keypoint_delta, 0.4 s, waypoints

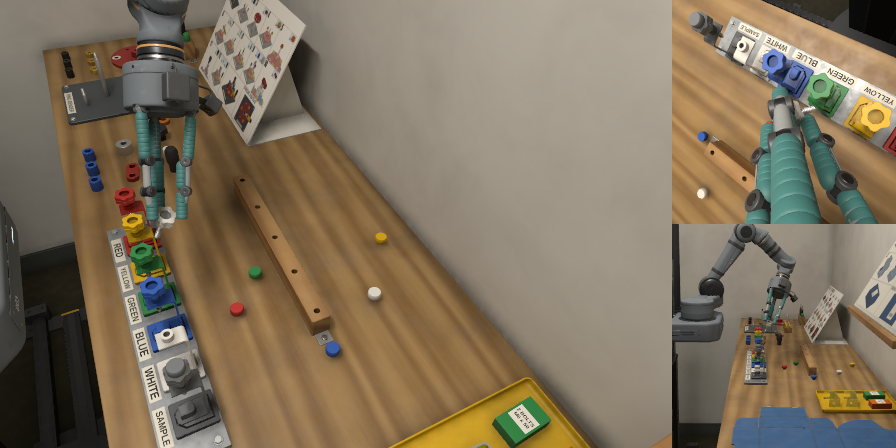R -225 479 525, 3 78 -62, -100 -3 -9, 31. Base. Camera 672, 3 69 73, 100 -4 0

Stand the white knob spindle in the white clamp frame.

R504502402493474476557490491 B500500500
